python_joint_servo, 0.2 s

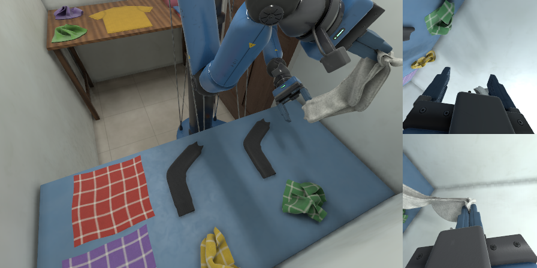R joints 11 20 133 60 -98 -114, 528 -110 1266, 54 77 -35, 20 28 94, 5. L joints -36 -25 108 -95 -10 -138, 431 3 958, 89 -45 -11, 34 49 80, 77. Torso joints 739. Base. Camera 612 -556 1444, -48 37 -79, 58 81 2
right.servo_j([0.198, 0.353, 2.327, 1.055, -1.714, -1.996])
right.gripper.move(0.005)
left.servo_j([-0.636, -0.440, 1.884, -1.658, -0.169, -2.405])
left.gripper.move(0.077)
torso.move(0.739)
base.move(0.000, 0.000, 0.000)

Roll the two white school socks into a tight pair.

right.servo_j([0.199, 0.352, 2.327, 1.056, -1.712, -1.998])
right.gripper.move(0.000)
left.servo_j([-0.639, -0.439, 1.889, -1.783, -0.172, -2.601])
